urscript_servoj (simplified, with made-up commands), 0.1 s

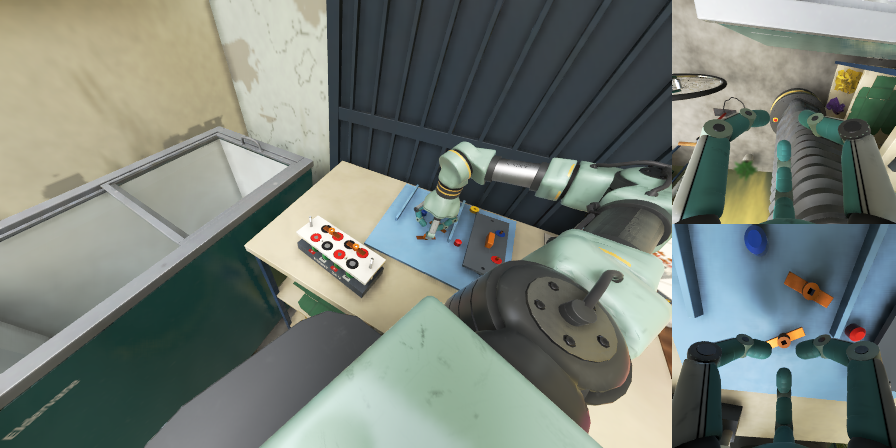R joints 98 101 -111 110 -124 94 -16, 278 -559 868, 0 0 -100, -100 2 0, 30, tips 0 -24 133, 20 11 133, -20 11 133. L joints 130 63 -117 119 -106 110 -18, 391 329 1064, -1 0 -100, 83 -56 -1, 39, tips 0 28 147, 24 -14 147, -24 -14 147. Torso joints 356. Base. Head -37 47. Camera 87 -49 1391, 54 -41 -73, -60 -80 0
right: servoj([1.7167, 1.7546, -1.9392, 1.9263, -2.1634, 1.6353, -0.2816])
right: rq_move(201)
right: set_thumb([0.000, -0.024, 0.133])
right: set_index([0.020, 0.011, 0.133])
right: set_middle([-0.020, 0.011, 0.133])
left: servoj([2.2704, 1.0971, -2.0481, 2.0746, -1.8468, 1.9123, -0.3148])
left: rq_move(185)
left: set_thumb([0.000, 0.028, 0.147])
left: set_index([0.024, -0.014, 0.147])
left: set_middle([-0.024, -0.014, 0.147])
set_torso([0.356])
set_base([0.000, 0.000, 0.0000])
set_head([-0.6493, 0.8190])

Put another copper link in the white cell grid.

right: servoj([1.6905, 1.7270, -2.0116, 1.9066, -2.1439, 1.5171, -0.2179])
right: rq_move(197)
right: set_index([0.021, 0.012, 0.133])
right: set_middle([-0.021, 0.012, 0.133])
left: set_thumb([0.000, 0.027, 0.147])
left: set_index([0.023, -0.014, 0.146])
set_base([0.000, 0.000, -0.0001])
set_head([-0.6469, 0.8181])
